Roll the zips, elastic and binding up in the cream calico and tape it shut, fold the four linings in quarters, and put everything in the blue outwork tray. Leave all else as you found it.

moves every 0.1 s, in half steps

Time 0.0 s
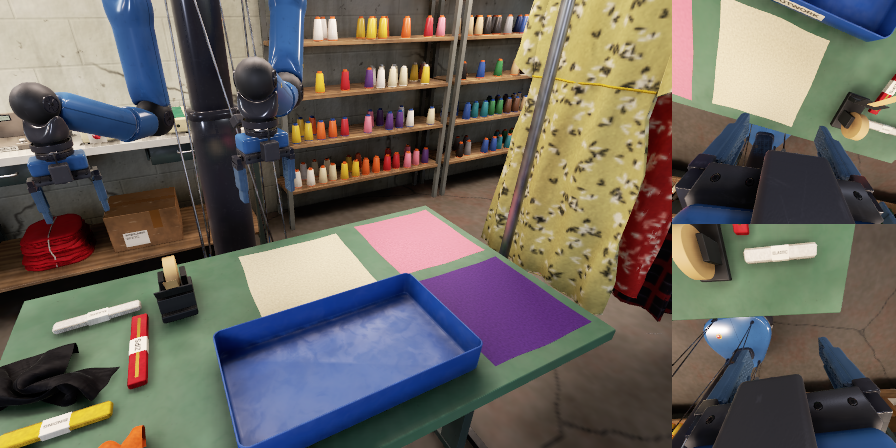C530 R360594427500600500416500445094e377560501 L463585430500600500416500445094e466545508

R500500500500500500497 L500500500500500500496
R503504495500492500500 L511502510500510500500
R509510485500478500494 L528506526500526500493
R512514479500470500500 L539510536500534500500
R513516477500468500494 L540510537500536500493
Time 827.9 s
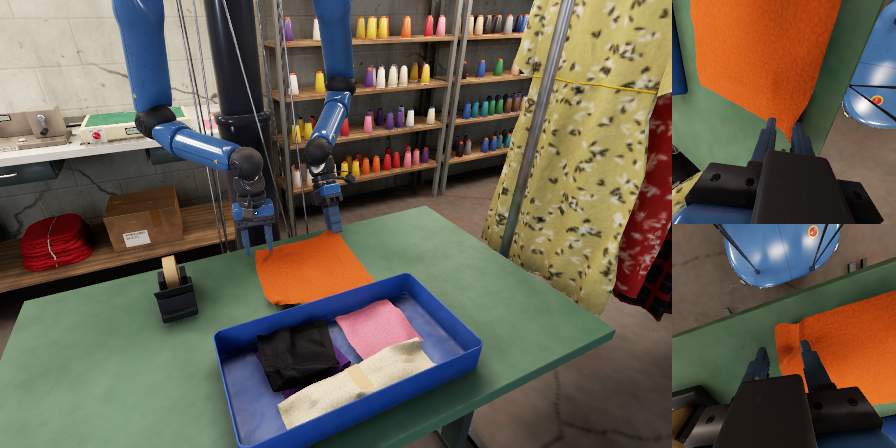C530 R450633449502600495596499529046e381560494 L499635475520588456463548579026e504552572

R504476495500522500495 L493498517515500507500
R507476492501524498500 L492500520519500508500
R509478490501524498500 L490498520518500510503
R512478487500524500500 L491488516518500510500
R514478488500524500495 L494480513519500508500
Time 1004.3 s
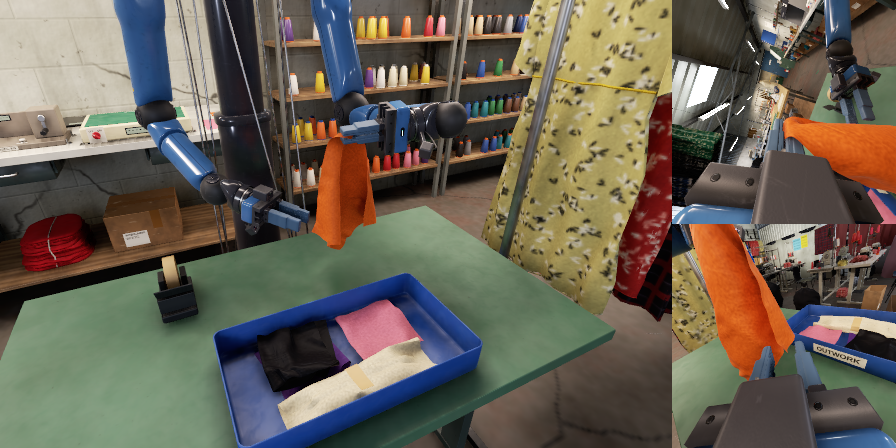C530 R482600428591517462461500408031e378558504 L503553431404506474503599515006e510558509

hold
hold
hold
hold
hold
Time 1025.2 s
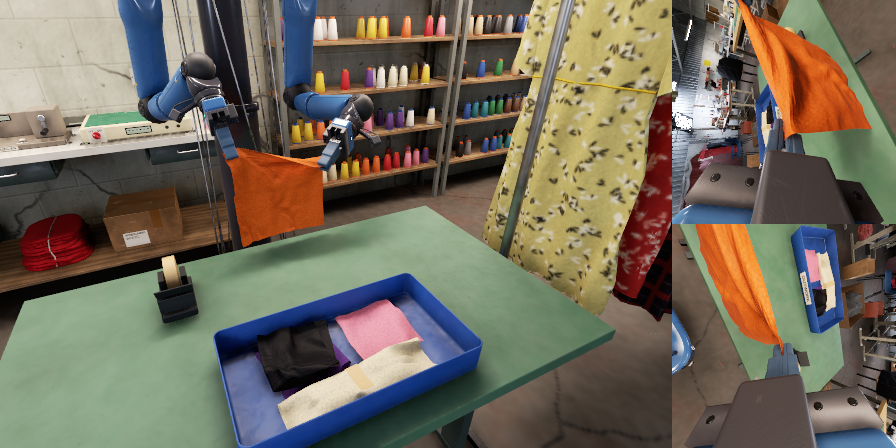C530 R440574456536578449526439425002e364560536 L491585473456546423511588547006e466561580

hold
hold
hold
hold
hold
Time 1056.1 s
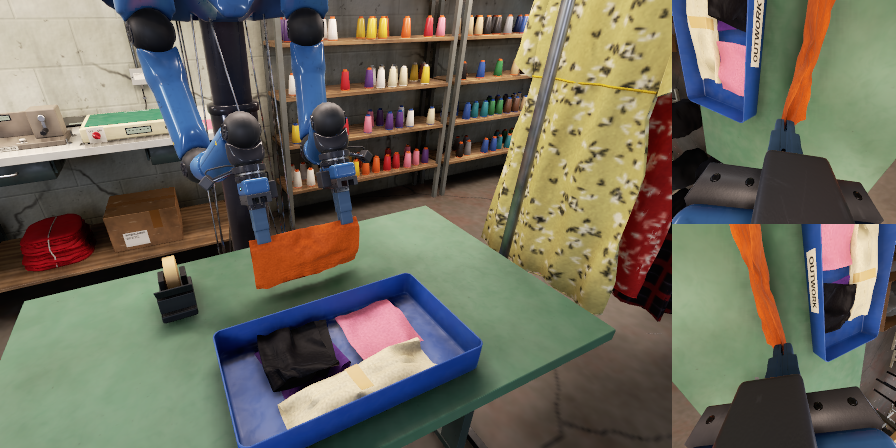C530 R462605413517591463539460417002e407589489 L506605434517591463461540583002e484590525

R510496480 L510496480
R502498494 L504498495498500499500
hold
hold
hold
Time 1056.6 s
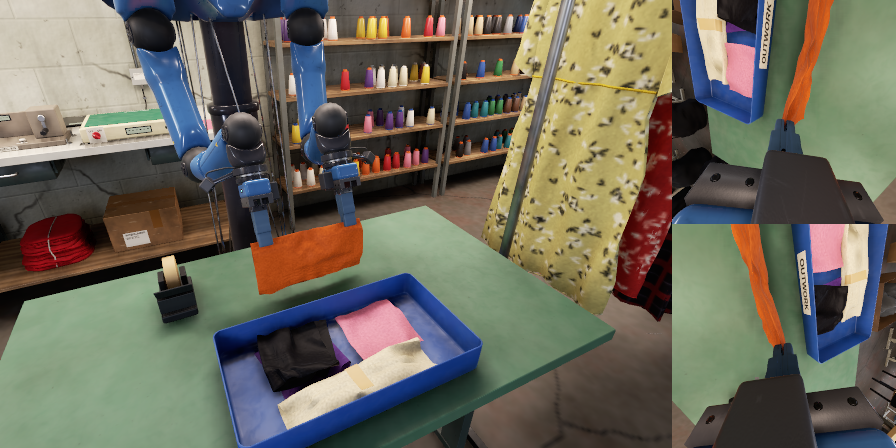C530 R463604411518591462538458418002e408589488 L507604431518591462462542582002e484589523

hold
hold
hold
B498500500
B490500500
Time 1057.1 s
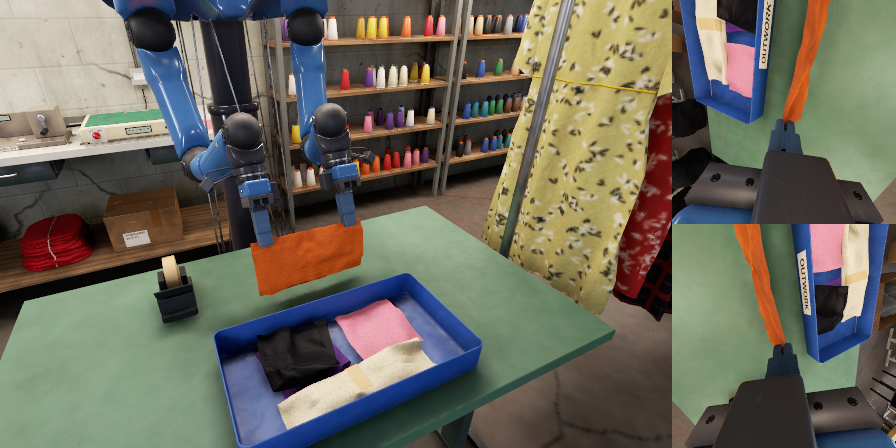C530 R463605411518591462538458418002e408589488 L507605431518591462462542582002e484589523

B475499500
L496496505 B460499501
B449498501
B445498501
B448498501
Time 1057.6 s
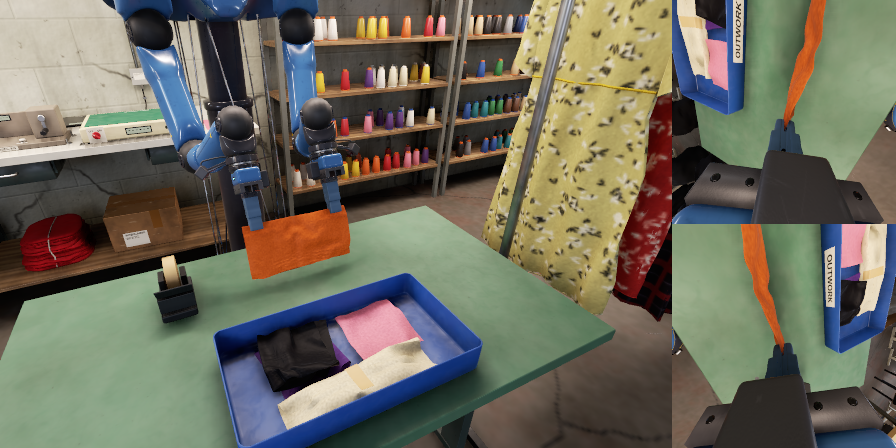C530 R454604431518591462539458418002e398589507 L497604451518591462462542582002e475589543

B458499501
B472500500
B488500500
hold
hold
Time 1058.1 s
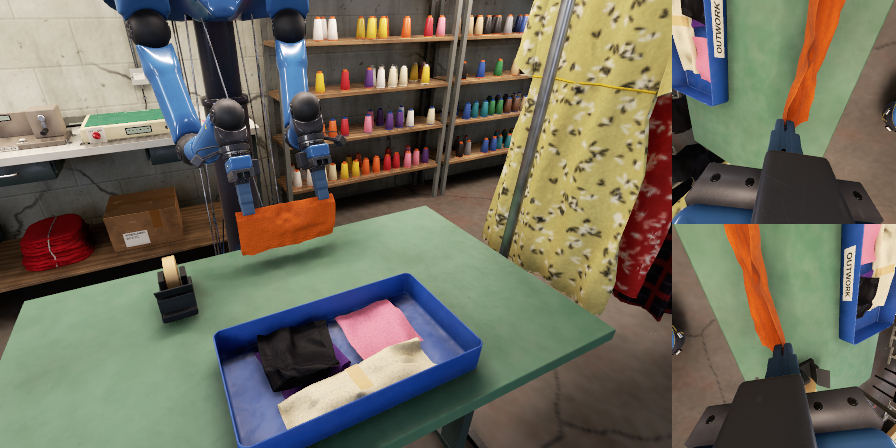C530 R448604443518590461539457418002e392589520 L491604464518591462461542582002e469589555

hold
hold
hold
hold
hold
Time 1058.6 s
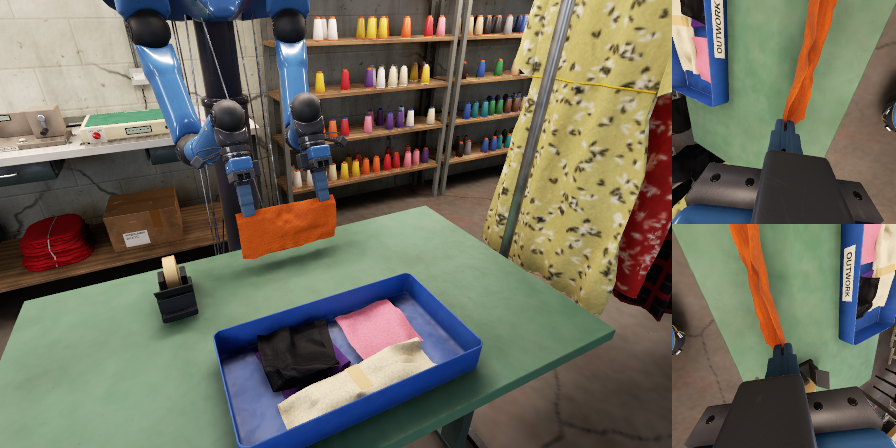C530 R448604443518591462539458418002e392589519 L491604463518591462461542582002e469589555

hold
hold
hold
hold
hold
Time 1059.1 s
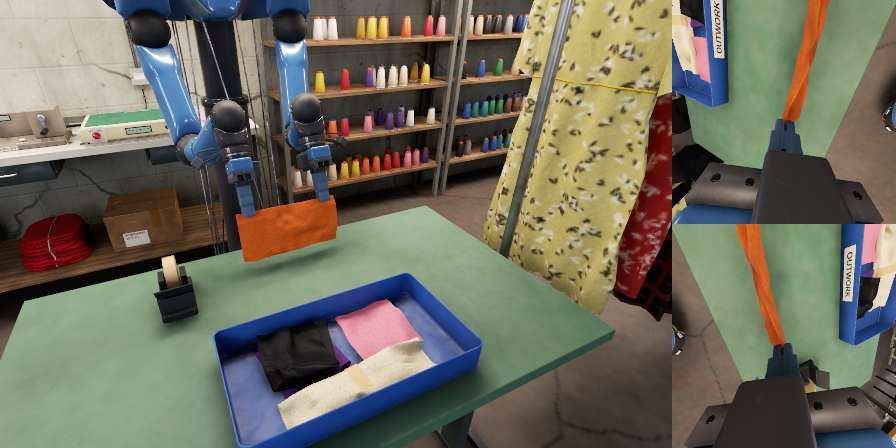C530 R448605443518591462539458418002e392589519 L492605463518591462461542582002e469589555

hold
hold
hold
hold
hold
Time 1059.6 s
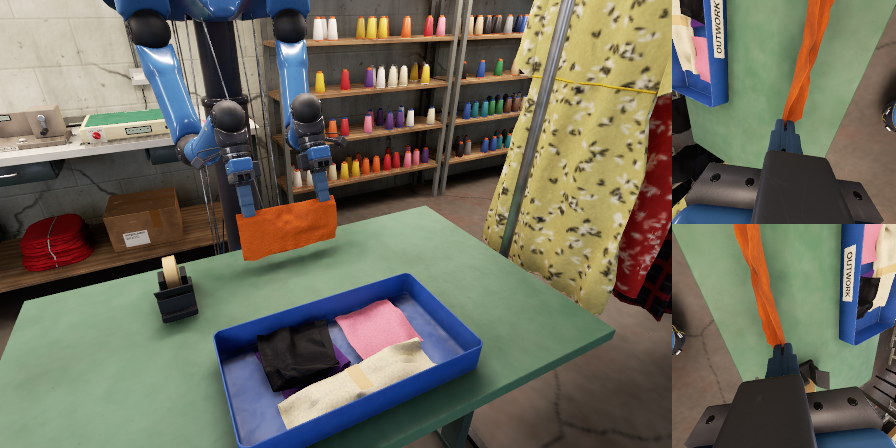C530 R448605443518591462539458418002e392589519 L492605463518591462461542582002e469589555

hold
hold
hold
hold
R505502491502500501500 L505502489502500501500
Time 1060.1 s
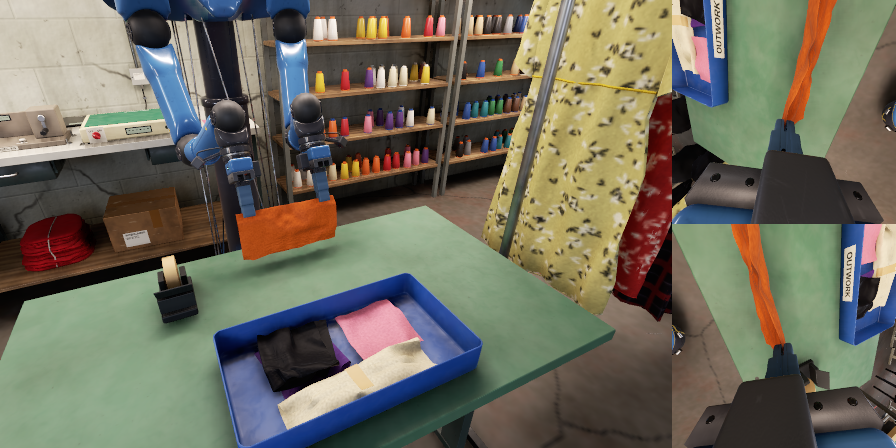C530 R448605443518591462539458418002e392589519 L492605463518591462461542582002e469589555

R510504482504500501500 L510504480504500501500
R510506482504500501500 L510504480504500501500
R508508486504500501500 L508508486503500503500
R505508491 L504508493
R501508498 L501508498
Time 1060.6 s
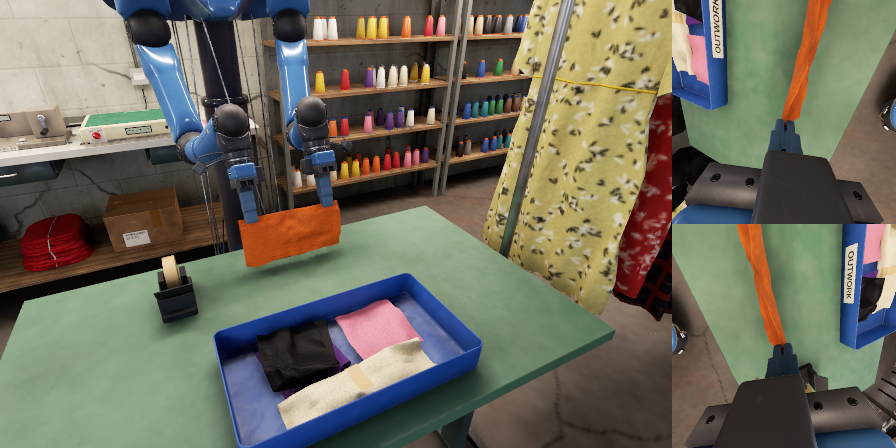C530 R450607438517592465539461417002e395586515 L494607459516592465461539583002e470586551

R500510500 L498508499
R499510502 L498510501
R497512510498500499500 L496514507497500497500
R493514517496500499500 L493514517493500496500
R488514526494500498500 L488512526491500495500
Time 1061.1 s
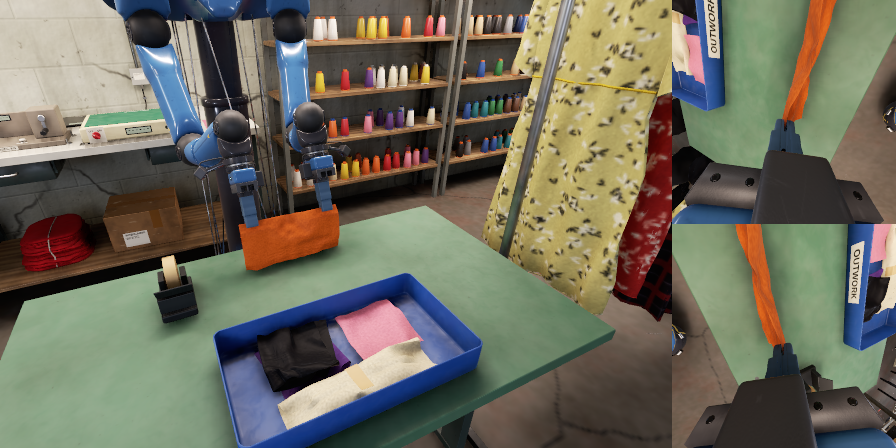C530 R450610440517591463539460417002e393588518 L493610460518591462461542582002e469588555

R484514533 L486512533491500495500
R486514531497500497500 L486514531491500495500
R488514526497500495500 L488514526490500497500
R489514524497500495500 L489516524490502497500
R489516524497500495500 L489518524491500495500
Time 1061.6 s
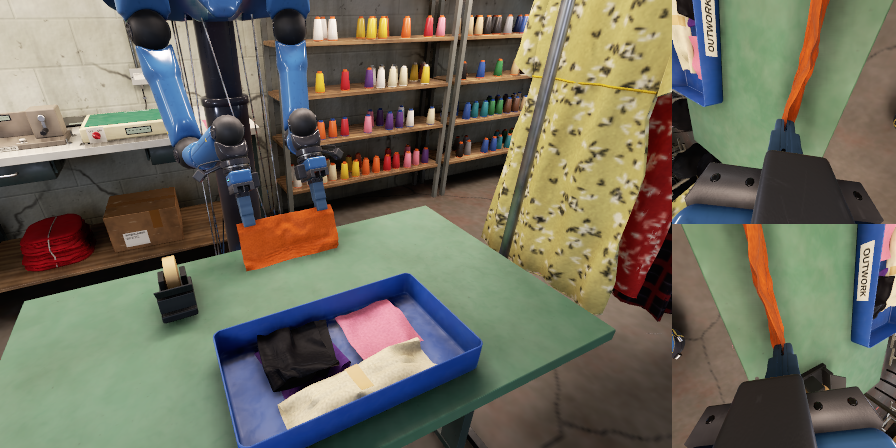C530 R446614448520590460537456419002e386593527 L489614468521587454463550578002e466595568

R488518526497500495500 L488518526491500495500
R487520528497500495500 L487518528489500495500
R486524531496500493500 L484524531485500493500
R485528535496500493500 L484530533481500492500
R483532535497502491500 L483532535480500490500
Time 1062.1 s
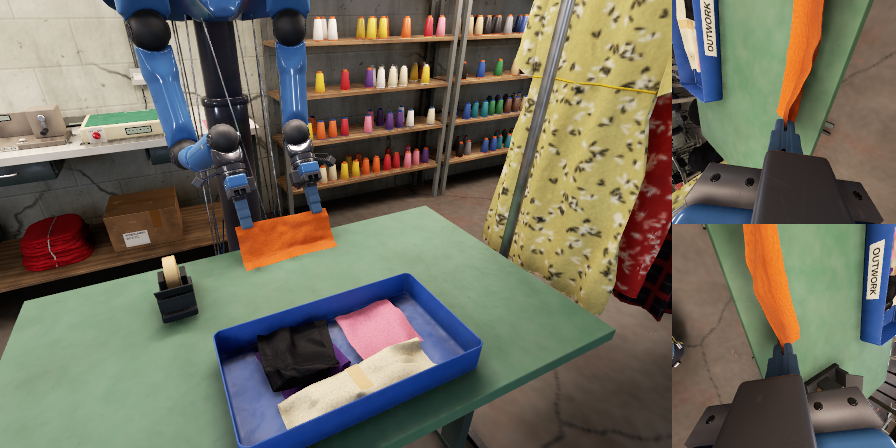C530 R442621456525587458535451420002e378598537 L486621476526579444466561571002e462599584

R484532533497502491500 L485530535478500489500
R484530531498500491500 L486530531481500492500
R487528528498500493500 L487528528485500493500
R489528524498500493500 L489528524485500493500
R492526520498500491500 L489526522485500493500
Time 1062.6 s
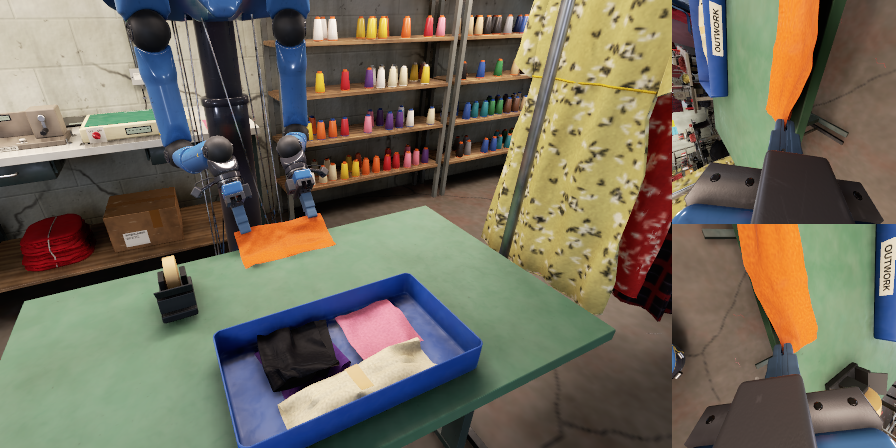C530 R438629464532584456530447421002e369600548 L482629484532566432472575560002e461601603

R490524520498500491500 L490524520487502494500
R490522520498502493500 L492524519487500494500
R492522519498502493500 L492524519485500493500
R493522515497500495500 L493522517483500493500
R495514509499500498500 L495512509
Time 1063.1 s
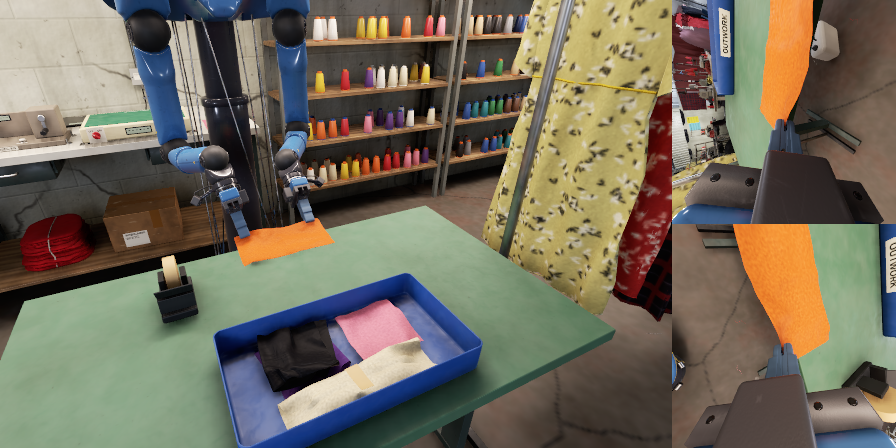C530 R436635469537581454526444422002e362601555 L480635489535554424477584549002e461600614

hold
hold
hold
hold
hold
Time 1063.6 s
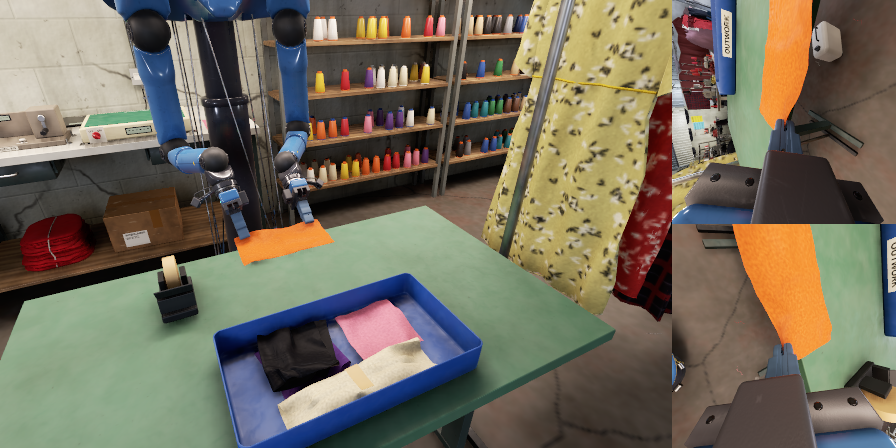C530 R436636469537581454526443422002e362601556 L479636490535553423477585548002e461599615

L502498501495500496510
L501500498491500495516
L501502498489500495500
L501502498489500495517
L501500498489500495500
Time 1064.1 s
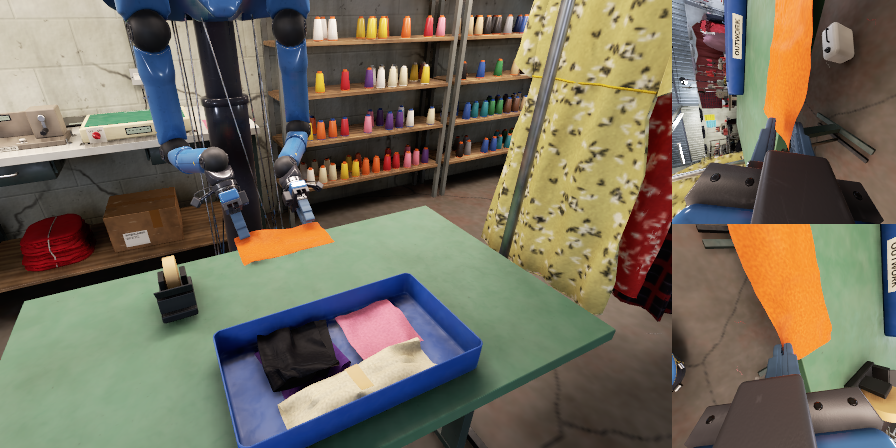C530 R436636469537581454526443422002e362601556 L480636489538545419481589541024e462599616

L503500497489500495506
L501502496487500494500
L502502494487500494506
L500500494487500494500
L500500492487500494500
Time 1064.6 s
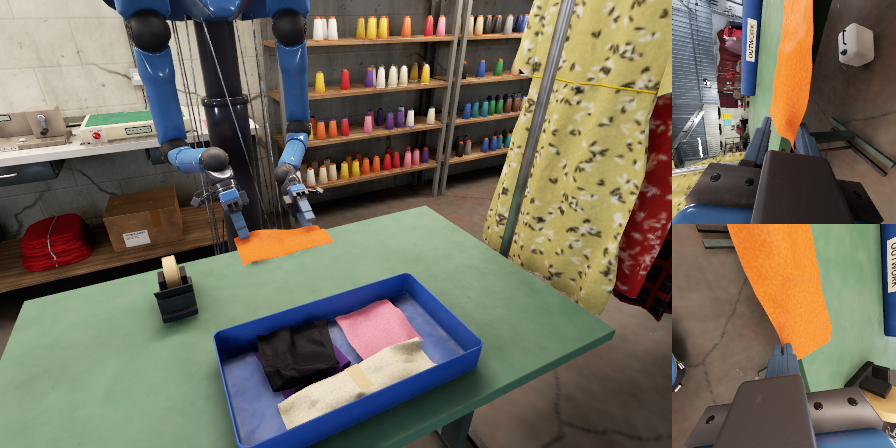C530 R436636469537581454526443422002e362601556 L480636488540533414486595530036e462599616

R500500500502500499500 L498502491487500494500
L495504488485500493504
R499500502504498499500 L490506484485500493500
R499500502504498499500 L484504483485500493500
R500498500505500497500 L482502484485500493500
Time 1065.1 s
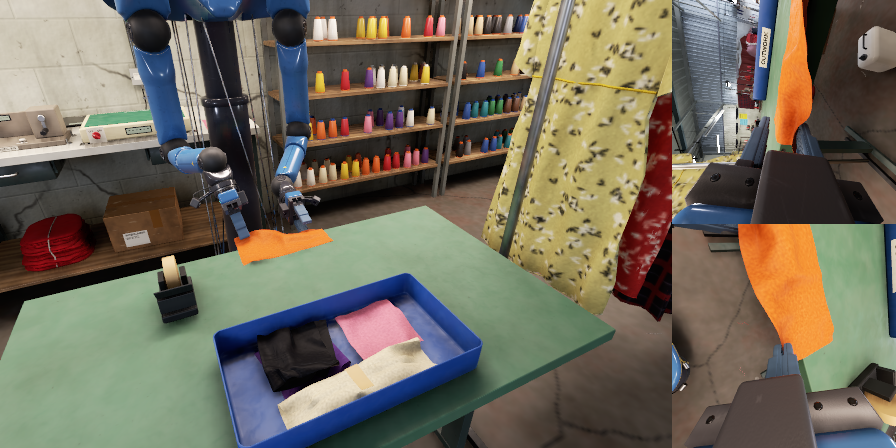C530 R436636470538582457526446420002e362601555 L477638484542518411492598517040e462600612

R501498498505500497500 L480502483485500493500
R501498498504500499500 L477500485489500495500
R500500500504498499500 L477500485493500496500
R500500500504498499500 L479502487496500499500
R500500500504500499500 L477502487496500499500
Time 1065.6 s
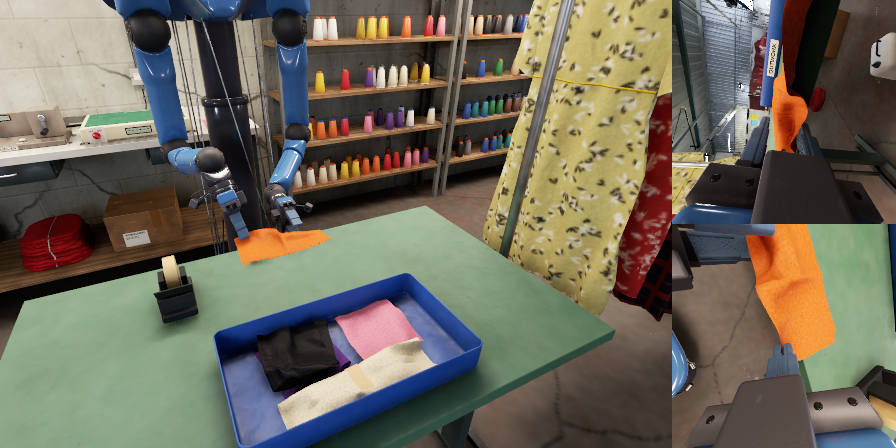C530 R436636469539583461526449418002e363601554 L471638480542509410496600509040e462601605

R500498500504500499500 L475500486496500499500
R501498498504500499500 L473500486496500499500
R501500498502500499500 L471500485496500499500
R500500500 L469500484497500497500
L467498484497500497500
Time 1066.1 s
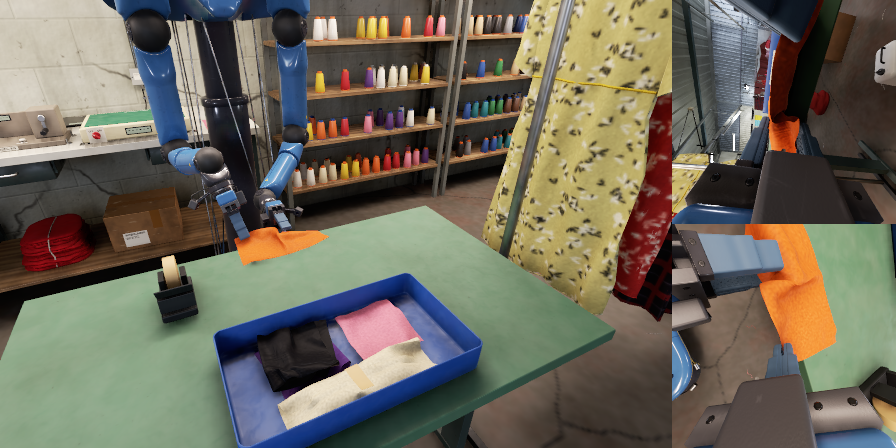C530 R436636469540584463525451416002e364601553 L463638475542505410498600505040e460601598

L469500484496500499500
L482500490
hold
hold
hold
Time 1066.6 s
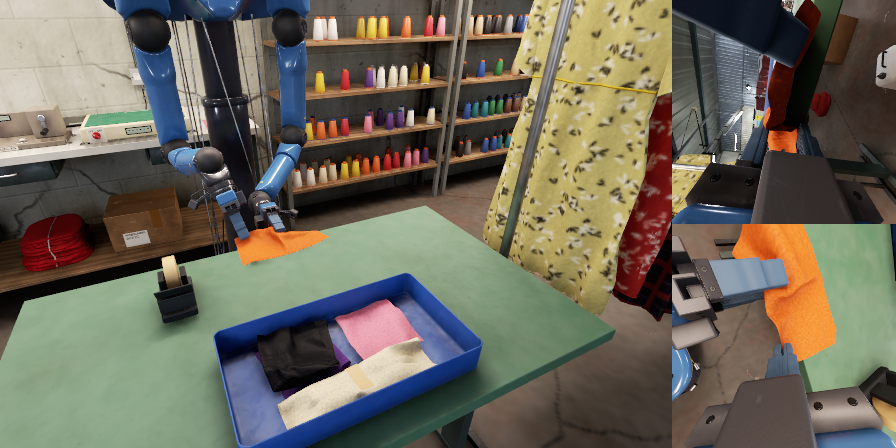C530 R436636469540584463525451416002e364601553 L460638474542504410498600503040e459601595

hold
L502496501
L505492504
L509490505
L511490505
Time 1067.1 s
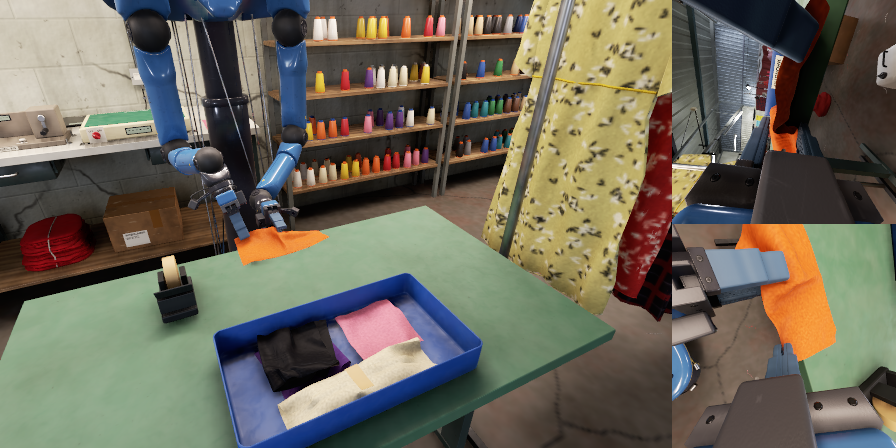C530 R436636469540584463525451416002e364601553 L461637474542504409498600503040e460601596

L511492505
L511492505
L513492506
L515492507
L517492505
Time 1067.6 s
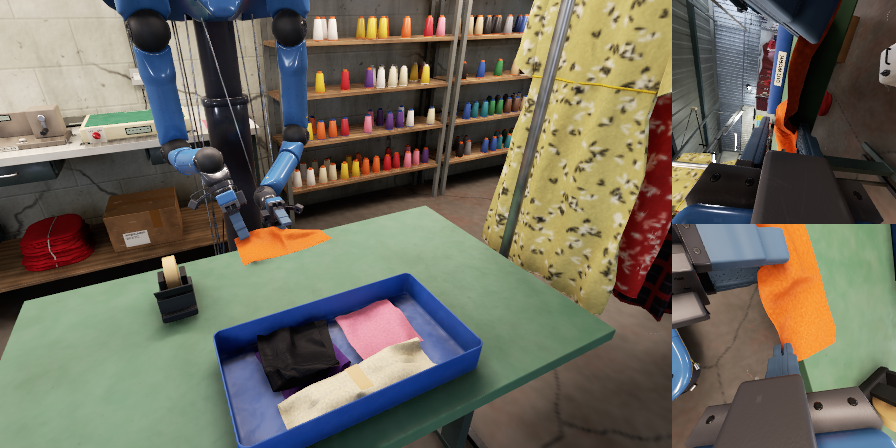C530 R436636469540584463525451416002e364601553 L465635476542504410498600503040e461601599

L519492506
L519492506
L521494506
L520494508
L519494508
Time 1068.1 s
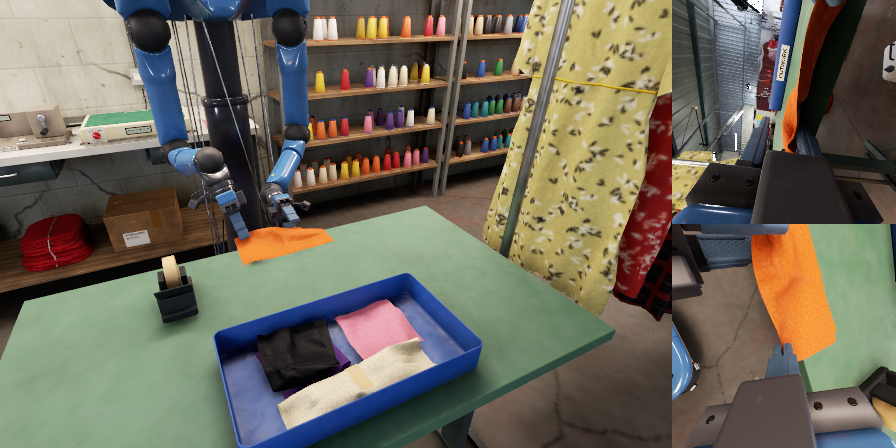C530 R436636469540584463525451416002e364601553 L471633478542504410498600503040e462601603

L517496505
L517496505
L517498507
L517498507
L517498507
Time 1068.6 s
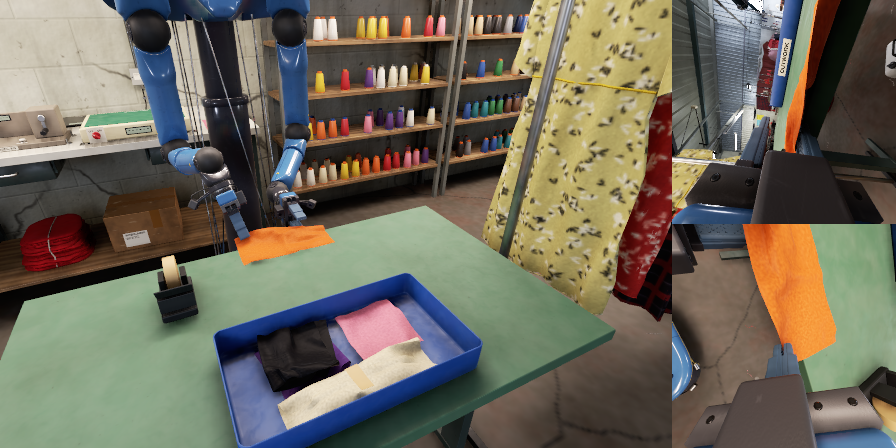C530 R436636469540584463525451416002e364601553 L475632479542504410498600503040e462601606

L515498507
L515498507
L515498507
hold
hold
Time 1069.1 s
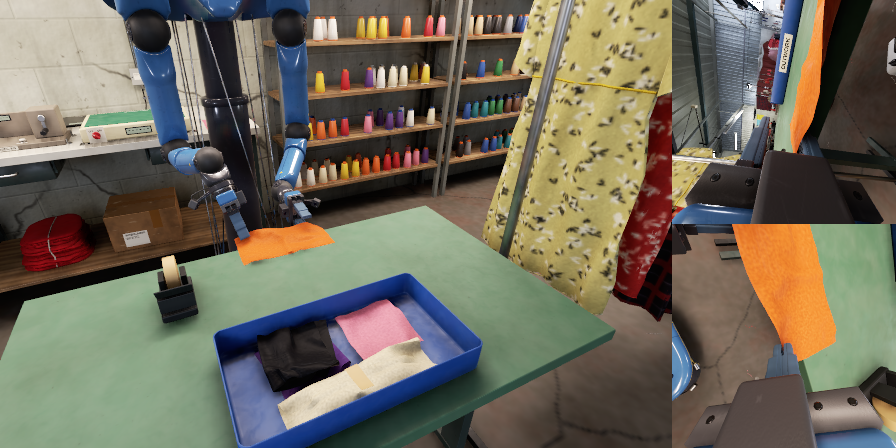C530 R436636469540584463525451416002e364601553 L478632481542504410498600503040e462600608

hold
hold
hold
L502500499
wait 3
L499504502500500500508
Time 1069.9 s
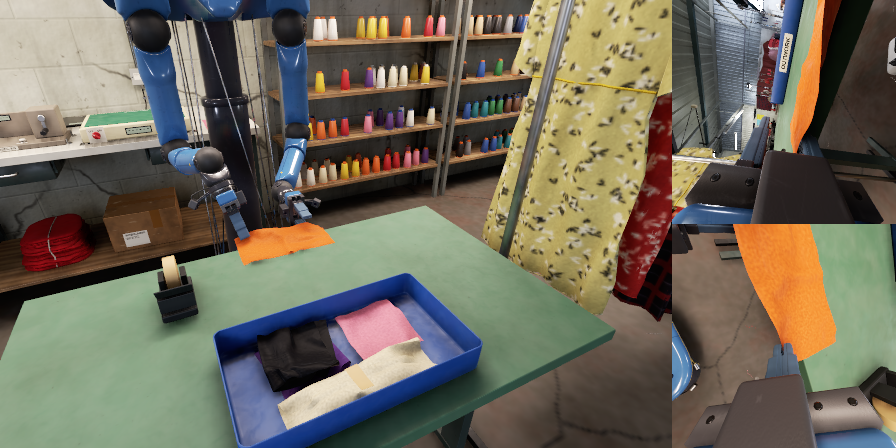C530 R436636469540584463525451416002e364601553 L479632481542504410498600503040e462600608

L499510504500500500514
L498512506
L499512504500500500520
L499512504
L499510504500500500505
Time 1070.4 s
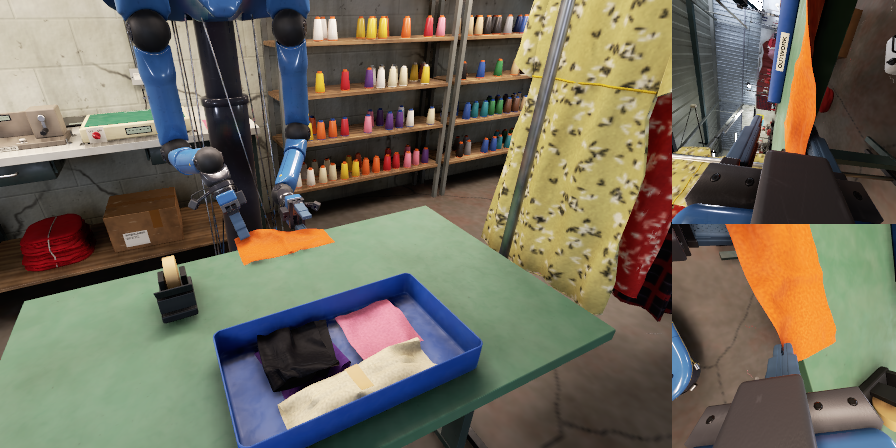C530 R436636469540584463525451416002e364601553 L478635482542504410498600503065e462600607

L499510502
L499510502500500500505
L499510502
L498510501500500500505
L498510501
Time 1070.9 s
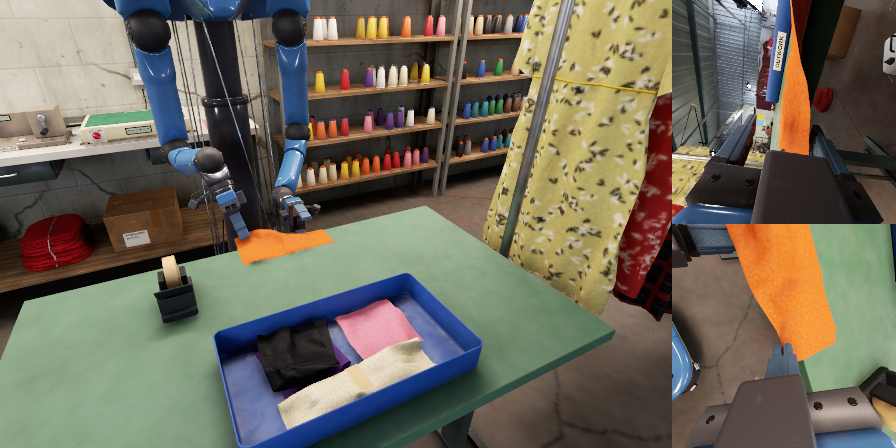C530 R436636469540584463525451416002e364601553 L478638482543504410498600503075e462600607

L500510500500500500505
L500508500
L500508500
hold
hold
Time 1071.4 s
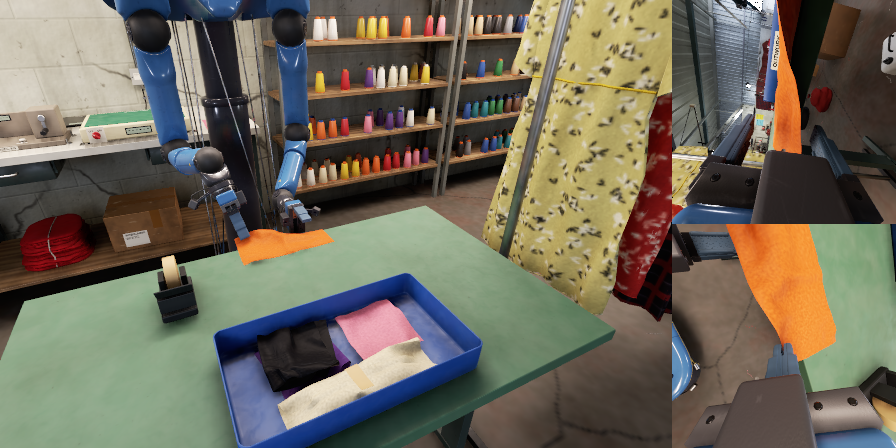C530 R436636469540584463525451416002e364601553 L478641482542504410498600503080e461601605

hold
L487500494
L476500489
L472500487
L471500487
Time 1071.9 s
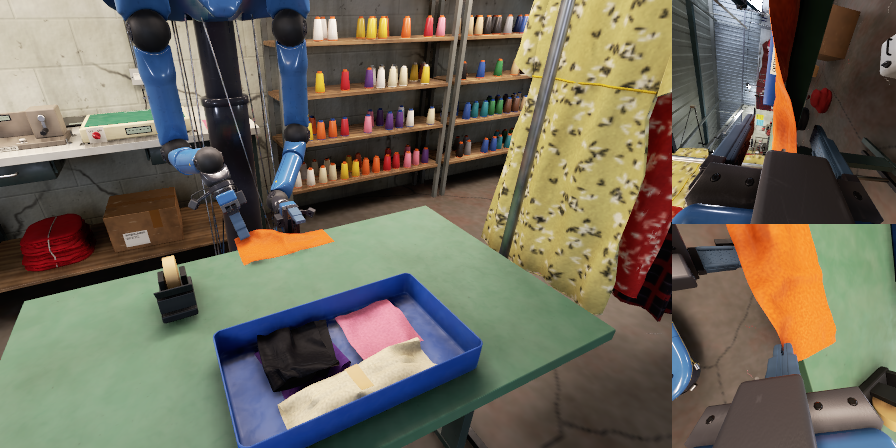C530 R436636469540584463525451416002e364601553 L473641480543504410498600503080e461601603

L472500487
L472498487
L472500487
L472498487
L472498487
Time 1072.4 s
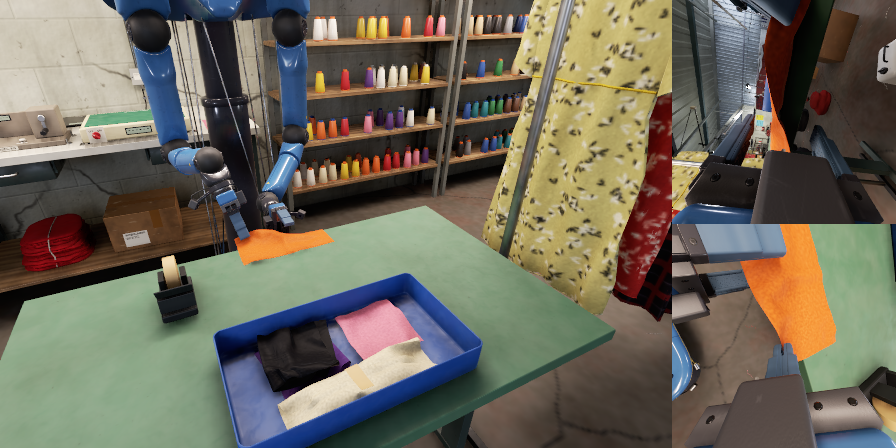C530 R436636469540584463525451416002e364601553 L466640477543504410498600503080e460601598

L474498488
L475498486
L477498487
L485498493
hold
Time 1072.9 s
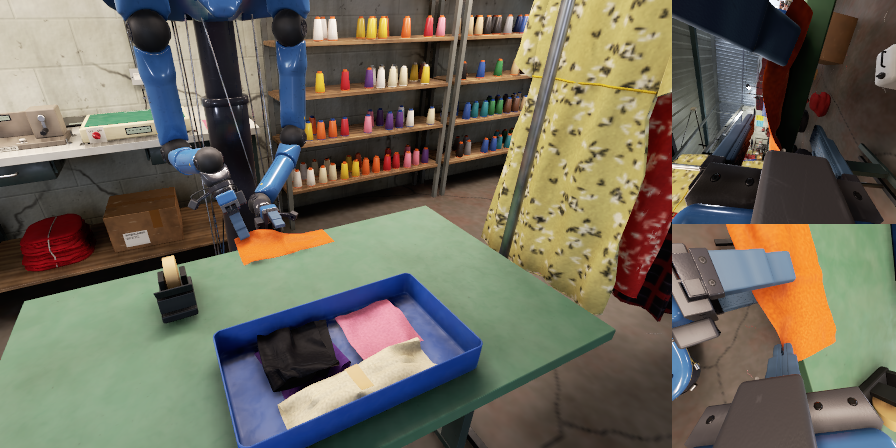C530 R436636469540584463525451416002e364601553 L460640474543504410498600503080e459601594

hold
L500500500
L500500500500500500495
L500496500
L498494499
L499494498498498499495
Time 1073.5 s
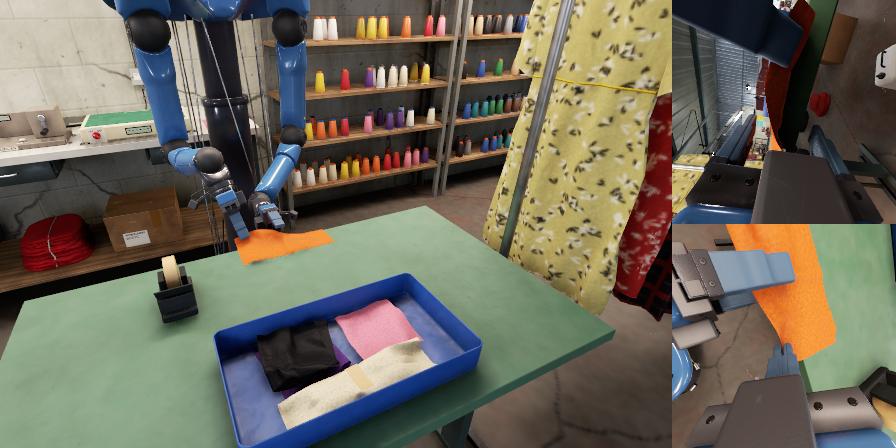C530 R436636469540584463525451416002e364601553 L460639474543504410498600503070e459601594

hold
L500496500498498499495
L500494500
L500494500499498498495
L500496500501496498500
